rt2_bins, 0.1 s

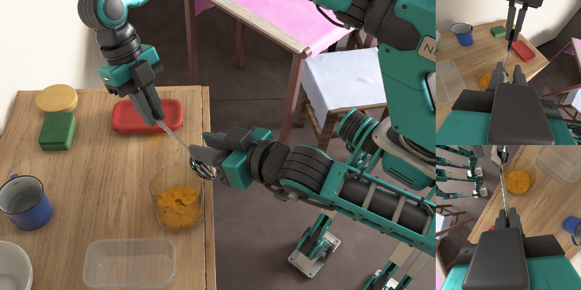R 473 -383 193, -1 40 -91, 100 -3 -2, 12. L 465 -258 200, 6 -90 -43, -100 -7 0, 26. Camera 785 71 777, -46 -43 -78, -68 73 0

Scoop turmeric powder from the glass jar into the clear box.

0 124 127 131 124 130 116 255 118 141 132 130 130 136 77
